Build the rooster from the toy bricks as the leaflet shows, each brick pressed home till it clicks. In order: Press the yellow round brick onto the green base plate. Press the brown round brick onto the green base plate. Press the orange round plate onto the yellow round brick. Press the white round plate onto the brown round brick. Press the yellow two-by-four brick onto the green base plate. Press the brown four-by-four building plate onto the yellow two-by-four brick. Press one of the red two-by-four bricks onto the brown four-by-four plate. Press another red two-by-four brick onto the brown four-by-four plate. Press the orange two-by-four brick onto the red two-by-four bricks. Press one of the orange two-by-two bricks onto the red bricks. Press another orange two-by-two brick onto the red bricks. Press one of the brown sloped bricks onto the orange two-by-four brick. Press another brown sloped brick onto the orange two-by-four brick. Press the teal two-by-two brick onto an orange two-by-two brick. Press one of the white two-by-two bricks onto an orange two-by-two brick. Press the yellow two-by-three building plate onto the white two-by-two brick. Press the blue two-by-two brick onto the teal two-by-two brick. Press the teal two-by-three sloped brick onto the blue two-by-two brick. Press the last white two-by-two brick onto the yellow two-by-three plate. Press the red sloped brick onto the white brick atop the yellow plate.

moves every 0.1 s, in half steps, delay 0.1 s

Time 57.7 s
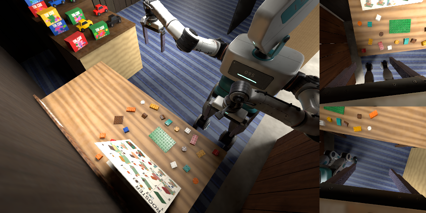C557 R490655468500600500424500565128e532605408 L570671332500600500424500565128e638622306

hold
R500494500 L500494500
R500480500e500482500 L500480500e500482500
R500464500e500464500 L500464500e500464500
R500454500e500456500 L500454500e500454500
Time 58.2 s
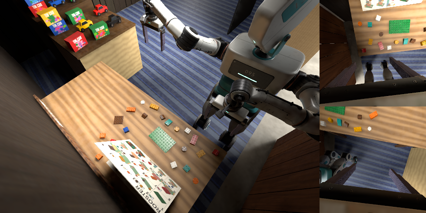C557 R490652468500600500424500565128e532603408 L570668332500600500424500565128e638621307

R500450500e500454502 L500450500e500454502
R500454500e500456502 L500454500e500456500
R500462500e500460500 L500462500e500460500
R500474500e499466496 L500472500e501466498
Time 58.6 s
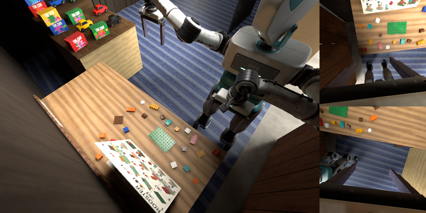C557 R490641468500600500424500565128e532593408 L570658332500600500424500565128e638611307

R500488500e499480496 Le501482498
hold
hold
hold
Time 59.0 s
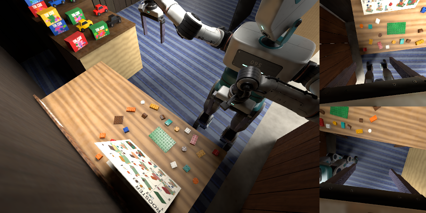C557 R490639468500600500424500565128e532588408 L570656332500600500424500565128e638606306

hold
R493492498513498501500 L504488493490510511500
R484484496525496500500 L509476485479520522500
R479476491539494500500 L513462476468528535500
